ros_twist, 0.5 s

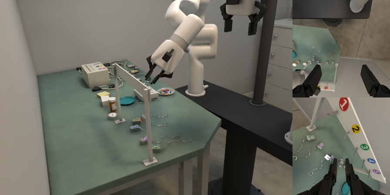R 568 -13 256, 72 -9 -69, 52 -60 61, 19. L 342 192 424, 0 0 -100, 0 100 0, 89. Camera 1025 739 569, -45 -79 -41, -85 52 -7

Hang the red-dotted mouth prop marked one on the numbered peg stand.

right_twist: {linear: {x: 0.009, y: 0.069, z: 0.030}, angular: {x: 0.46, y: -0.37, z: -0.39}}
right_gripper: {position: 0.015}
left_twist: {linear: {x: 0.000, y: 0.000, z: 0.000}, angular: {x: 0.00, y: 0.00, z: 0.00}}
left_gripper: {position: 0.089}
